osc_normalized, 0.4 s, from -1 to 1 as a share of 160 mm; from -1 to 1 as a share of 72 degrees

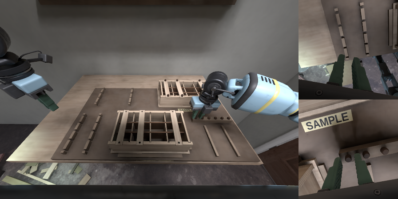R 477 -250 939, 0 0 -100, -1 -100 0, 25. L 399 343 1107, 0 0 -100, -42 -91 0, 16. Base. Head 0 45. Camera 168 0 1369, 71 0 -71, 0 -100 0

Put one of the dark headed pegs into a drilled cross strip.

[0.001, -0.001, -0.041, 0.000, 0.000, 0.000, 0.55, 0.000, 0.000, 0.000, 0.000, 0.000, 0.000, 0.71, 0.000, 0.000, 0.000, 0.000, 0.000]
